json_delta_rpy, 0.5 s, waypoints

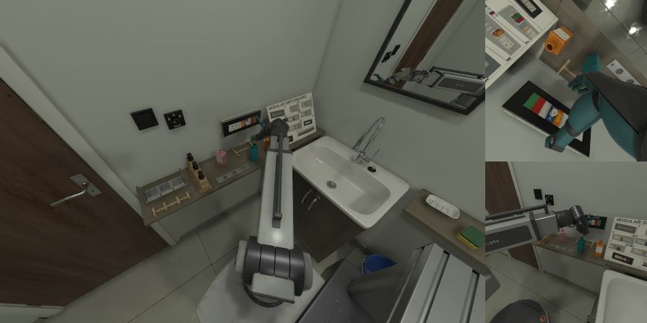R 603 -439 224, 99 -11 -3, -3 0 -100, 93, tips 15 -15 119, 21 108 117, 4 110 121, -13 111 117, -29 106 95. Base. Camera 17 120 770, 55 -43 -72, -62 -79 0

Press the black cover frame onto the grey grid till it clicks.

{"done": true}
